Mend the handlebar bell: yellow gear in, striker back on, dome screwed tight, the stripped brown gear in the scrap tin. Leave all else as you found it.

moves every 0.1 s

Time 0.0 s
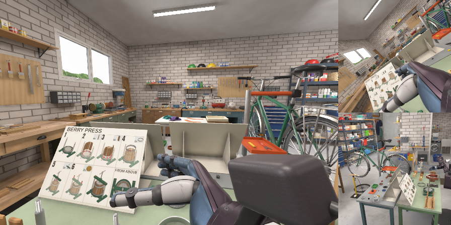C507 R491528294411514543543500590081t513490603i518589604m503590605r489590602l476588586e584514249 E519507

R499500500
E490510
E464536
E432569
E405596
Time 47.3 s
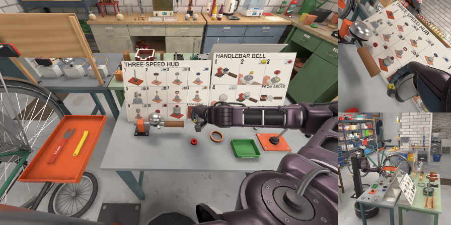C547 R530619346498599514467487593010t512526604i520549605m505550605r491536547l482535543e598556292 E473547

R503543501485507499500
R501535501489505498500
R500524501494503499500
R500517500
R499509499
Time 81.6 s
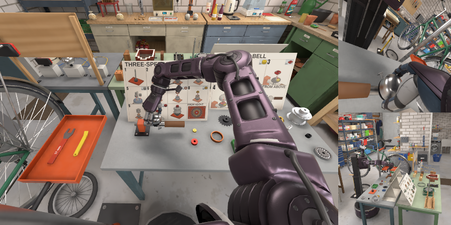C547 R484613347500600500437500423062t512502604i521576605m505576606r492535547l482534543e545547328 E473547

R500499499501559500500t501498500r500499504l501498504
R499498498501558500500l500500502e541490487
R498499498501556500500r500501503l501499502
R498499498500546501500
R498499498500534502500r500501503l501499502e499468494
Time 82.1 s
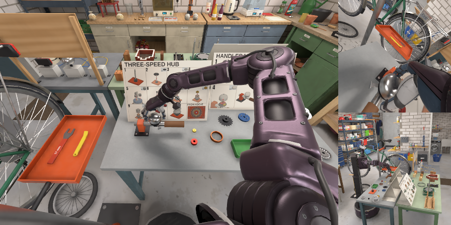C547 R484613348502600500400502503066t513500604i520579605m505579606r492534553l482532548e560540323 E473547

R499499498500526501500r500500502
R500499498500523500500l500500501e487472497
R500499498499523500500e497488498
R500501497499529500500e512515500
R499500499500536500500l500501501e519535502
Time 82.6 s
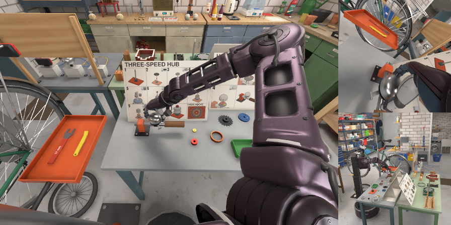C547 R484613347501600499410501543066t513500604i520579605m505579606r492534555l482532549e558532322 E473547

R499499501501543500500
R500497502501550500500
R499498500501555500500
R498499499501558500500e463504512
R498501498501559500500e447488511
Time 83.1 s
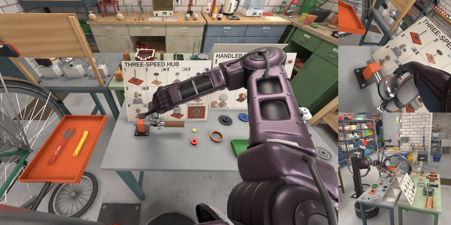C547 R484613347500600499469501595066t513500604i520579605m505579606r492534555l482533550e554543326 E473547

R499501499500560499500e437474507
R499500499500560499500e428463499
R500499499500560499500e428463492
R500498499501560498500e431466485
R500498499500561498500e438477483
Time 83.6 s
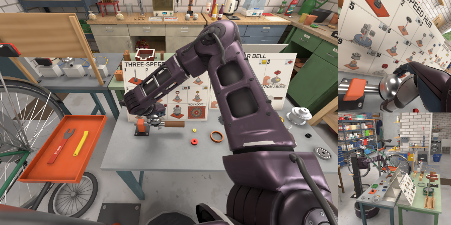C547 R484613347499600500561501579067t513500604i520579605m505579606r492534555l482533550e524529325 E473547

R499498500500557499500e453492487
R499498500500538500500
hold
R500499498500504500500
hold
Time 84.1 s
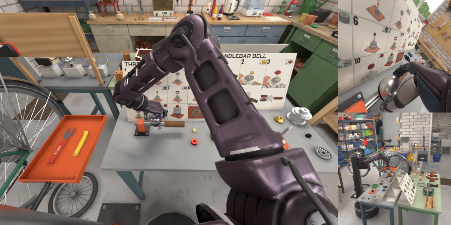C547 R484613347500600500593500537067t513500604i520579605m505579606r492534555l482533550e512527322 E473547

hold
R499499499500499500500t500505500i500495500m500495500
hold
R500499499500498500500t500505500i500495500
Rt500505500i500495500m500495500
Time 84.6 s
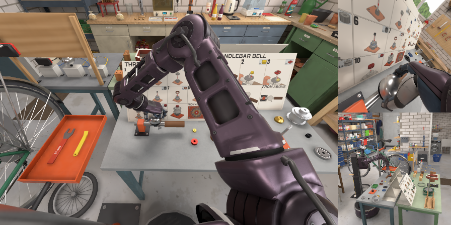C547 R484613347500600500593501538058t513504604i520574605m505574606r492534555l482533550e512527322 E473547

R499499498500498500500t500505500i500495500m500495500
R499499498500498500500t499500500i500495500m500495500
R499499499500496500500t500503500i500498500m500499499
R499499499501494500500t500511500i500495500m500496499r500500499l500500498
R499499499501486500500t501518499i499492500m500493499r500500497
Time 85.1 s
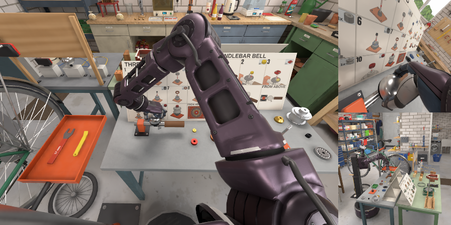C547 R484613347500600500590501543053t513506604i520572605m505572605r492534555l482533550e512527322 E473547

R499499499500476500500t501520498i499491499m500491498
R500499499500460500500i499489499m500490498l501500498e514486498
R500499499500447500500r500500498e528488501
R500499498500439500500r500500498l501500498e548499508
R500499498500438500500m500491499r500500498l500500498e566516513
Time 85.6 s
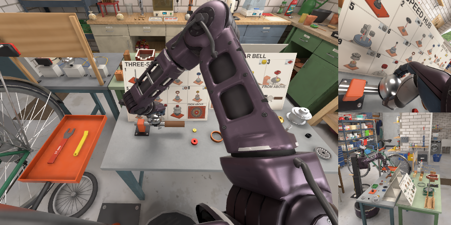C547 R484613347500600499544501590051t513507605i520571605m505571605r492534551l483533547e523523323 E473547

R499499498500437500500e577530512
R499499498500437501500r500500498l500500498e581538505
R499498498500437501500e578541497
R500498499500438501500e566536491
R500498499501445501500r499501498l500501499
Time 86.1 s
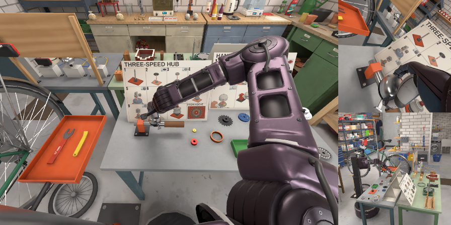C547 R484613347501600499445501584051t512508605i520571605m505571605r492534549l482533544e557538324 E473547

R500499498500453501500
R500499498500458500500
R500498499500463500500e501492498
R500498500500466501500m500490498r500501499l500501499e504509500
R500498499499468501500e509526501
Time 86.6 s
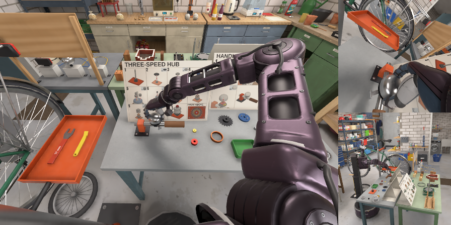C547 R484613347501600500405501530051t513508605i520571605m505571605r491535547l482534543e562538322 E473547

R499498499500466500500e508536502
R500498499500457500500e498539505
R500498499500447500500
R500498498500440501500
R499497498500438501500e457511513
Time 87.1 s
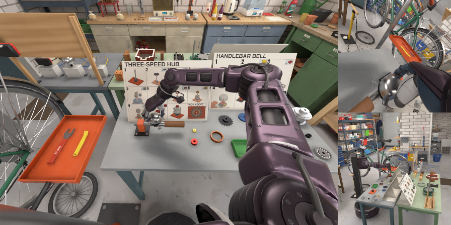C547 R484613347501600500409501458051t513508605i520572605m505571605r491536547l482535543e558553325 E473547

R499497498500447501500
R499498498500458500500e460494509
R499501498500465499500
R500500498501469499500
R500499499501479499500e465466500
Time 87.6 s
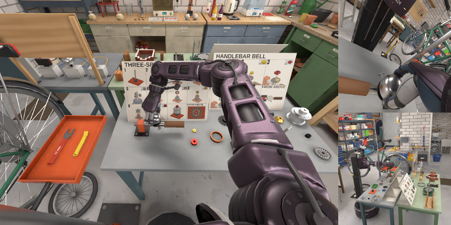C547 R484612347499600499459499409051t513507604i520571605m505570605r491536547l482535543e539550329 E473547

hold
R500499500
hold
hold
R500490499e499489498
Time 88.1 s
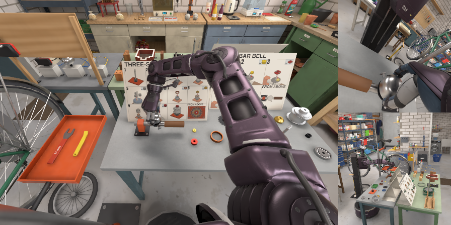C547 R484612347500600500467500406051t513507604i520571605m505570605r491536547l482535543e533544329 E473547

R500480498501501500500e500479497
R499474495504505502500
R499475490507511504500e529478494
R499483482509515506500e543487493
R498490474509517508500e548495492
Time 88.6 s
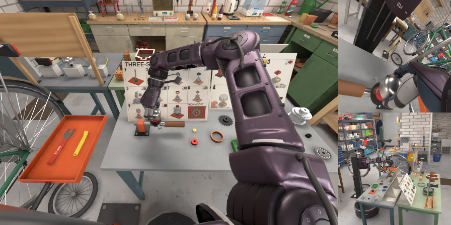C547 R484603344497600508456506410051t513507604i520571605m505570605r491536547l482535543e542534327 E473547

R497497469509517509500e547502491
R496499468509517510500e544506490
R496504468508516511500e540512490
R497507470506516511500e535511490
R497515473503517510500e526515493
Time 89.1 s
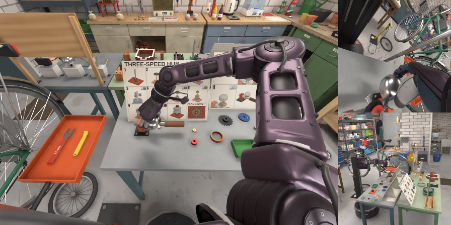C547 R482603331485596524432508427051t513507604i520571605m505570605r491536547l482535543e561537322 E473547

R497520476498518508500e517519496
R496525480493518504500e508520500
R497526486489517500500e501516502
R497528492488517497500e497517504
R498530497488517496500
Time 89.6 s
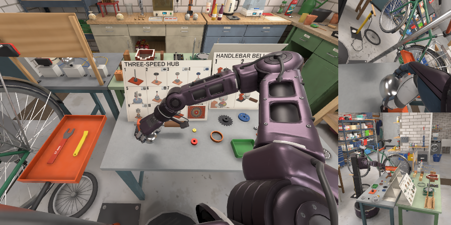C547 R480615323487597518414498449051t513507604i520571605m505570605r491536547l482535543e564545322 E473547

R499530500489517495500t500519498
R499531500489517494500e491519505
R499530500490516494500
R499528500491515495500
R499523500494510496500t501519498
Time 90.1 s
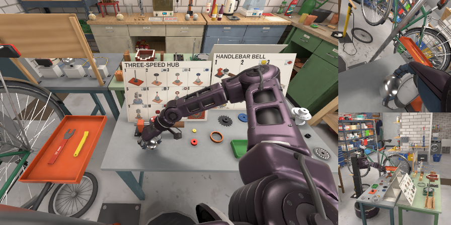C547 R480630323499600503403499475051t512507604i520571605m505571605r491536547l482535543e560554324 E473547

R499517499
R499509499m501492500
hold
R500500499
hold
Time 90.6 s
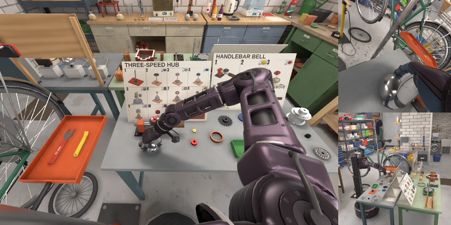C547 R480635323501600500402501479051t512507604i520571605m506571606r491536547l482535543e558556325 E473547

hold
R499500499
R499502499
R499504499
R499505499
R500499499
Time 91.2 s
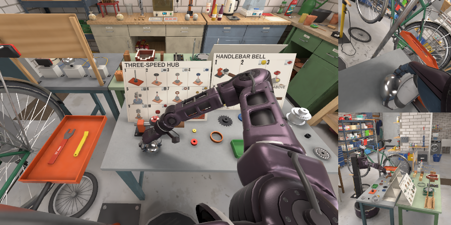C547 R480636323500600500402500479051t512507604i520571605m506571606r491536547l482535543e558557325 E473547

R500499499t502519498m499492499
hold
hold
hold
hold
Rt502516499i499492500m500493499
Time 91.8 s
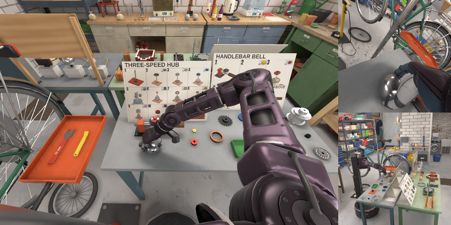C547 R480636323501600500402501479051t513507604i520571605m505571606r491536547l482535543e558557325 E473547

R499499499t501507500i499497500m500497500
R499498499t500499500i500501500m500501500
R500496499t499497500i500503500m500503500
R500486499502501501500t499496500i500504500m500505500
R500474498504501503500t499493500i500507500m500508500r500500502l500499503
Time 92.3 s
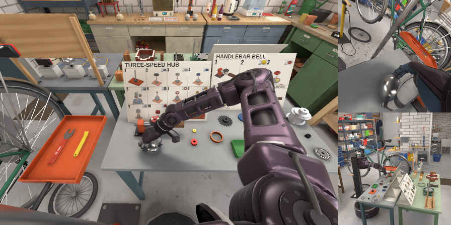C547 R480634323500600500402500479057t513504605i520574605m505574606r491536547l482535543e559556325 E473547

R500466498508503506500t500496500i500505500m500506500r500499503
R501465497511505509500m500503499r500498506l501498505
R501467496513508512500r500500504l500500503
R501469496512510512500r500500502
R501472499511513512500r500500502l500500501
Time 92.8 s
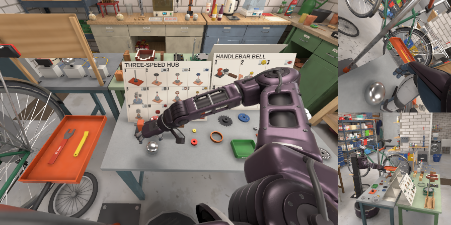C547 R480618323487597518401489488066t513500605i520579605m505579605r492535552l481534548e571553320 E473547

R501476503510515512500r500500502l500500501
R501480507508516512500
R501482509506516512500r500500502l500500501
R501483512503517510500
R501484514499519508500
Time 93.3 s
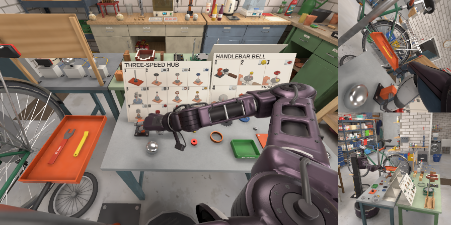C547 R481608327476591534405471511066t513500605i520579605m505579605r492534555l481534549e579560314 E473547

R501486514494519504500
R501490513491518501500
R500492513490518500500
R500494514490518500500
R500495514490518500500e491494507
